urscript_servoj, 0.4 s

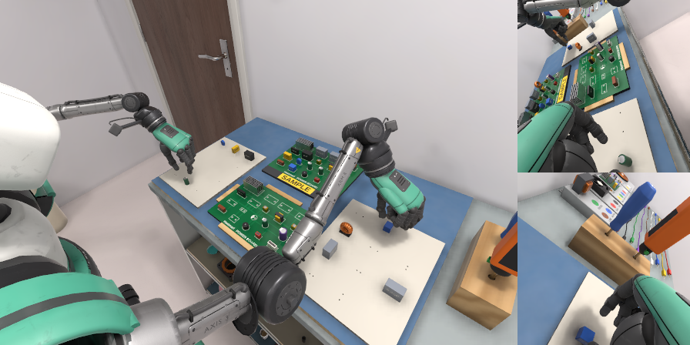R joints 75 9 -9 60 -27 -115 75, 666 -352 66, -1 1 -100, -1 -100 0, 21, tips 15 21 124, 15 71 125, 7 44 74, -10 40 66, -21 39 59. L joints 115 77 -96 120 113 -59 -35, 459 190 82, -1 -1 -100, -30 95 0, 22, tips 15 -21 124, 15 -72 126, 6 -44 74, -10 -40 66, -21 -39 59. Torso joints 134. Base. Camera 216 -425 551, 51 57 -64, 69 -72 -10
servoj([1.3094, 0.1576, -0.1640, 1.0499, -0.4671, -2.0130, 1.3143]) # right
rq_move(199) # right
set_thumb([0.015, 0.021, 0.124]) # right
set_index([0.015, 0.071, 0.125]) # right
set_middle([0.007, 0.044, 0.074]) # right
set_ring([-0.010, 0.040, 0.066]) # right
set_little([-0.021, 0.039, 0.059]) # right
servoj([2.0020, 1.3386, -1.6774, 2.0947, 1.9778, -1.0354, -0.6024]) # left
rq_move(197) # left
set_thumb([0.015, -0.021, 0.124]) # left
set_index([0.015, -0.072, 0.126]) # left
set_middle([0.006, -0.044, 0.074]) # left
set_ring([-0.010, -0.040, 0.066]) # left
set_little([-0.021, -0.039, 0.059]) # left
set_torso([0.134])
set_base([0.000, 0.000, 0.0000])

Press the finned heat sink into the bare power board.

servoj([1.3075, 0.1569, -0.1639, 1.0459, -0.4668, -2.0096, 1.3165]) # right
rq_move(198) # right
set_thumb([0.015, 0.022, 0.124]) # right
set_ring([-0.010, 0.040, 0.065]) # right
servoj([1.9877, 1.2641, -1.7073, 1.9919, 2.1079, -1.1250, -0.9253]) # left
rq_move(216) # left
set_thumb([0.015, -0.022, 0.124]) # left
set_index([0.014, -0.070, 0.125]) # left
set_little([-0.021, -0.039, 0.060]) # left
set_torso([0.135])
